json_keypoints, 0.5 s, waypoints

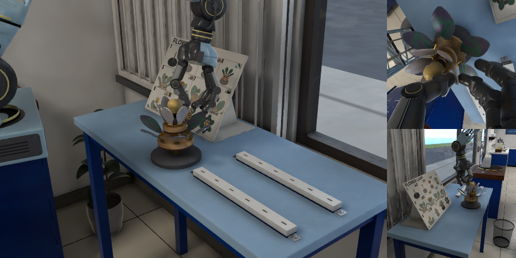R 587 -12 184, -29 -9 -95, 92 -30 -25, 3, tips 0 -4 172, 30 51 178, 0 22 176, -30 51 178. Base. Camera 133 -1178 640, 34 85 -40, 92 -38 -3
{"arm": {"points": [621.5, -2.0, 298.0, 576.1, -8.9, 186.5, 597.3, -15.7, 180.7], "thumb": [0.0, -4.4, 172.5], "index": [30.3, 50.8, 178.3], "middle": [0.0, 21.9, 175.6], "ring": [-30.3, 50.6, 178.1]}, "base": [0.0, 0.0, 0.000]}

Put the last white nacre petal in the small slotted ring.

{"arm": {"points": [621.5, -2.0, 297.9, 570.9, -7.2, 187.9, 602.6, -17.4, 179.2], "thumb": [0.0, -5.5, 170.1], "index": [30.3, 51.1, 178.6], "middle": [0.0, 32.4, 177.6], "ring": [-30.3, 50.6, 178.7]}, "base": [0.1, 0.1, 0.000]}
